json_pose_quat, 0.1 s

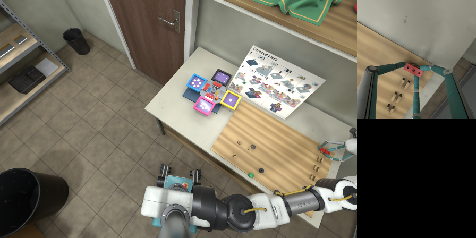R 416 -839 28, 0 0 -100, -46 -89 0, 40, tips 0 -42 200, 16 9 200, -16 9 200. Base. Camera 131 -4 961, 36 6 -93, 16 -99 -1
{"arm": {"position": [0.416, -0.839, 0.028], "rotation": [0.001, -0.972, 0.235, 0.000], "gripper": 0.040, "thumb": [0.000, -0.042, 0.200], "index": [0.016, 0.009, 0.200], "middle": [-0.016, 0.009, 0.200]}, "base": [0.000, 0.000, 0.000]}

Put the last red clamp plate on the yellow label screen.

{"arm": {"gripper": 0.023, "thumb": [0.000, -0.035, 0.199], "index": [0.007, 0.005, 0.198], "middle": [-0.007, 0.004, 0.198]}}
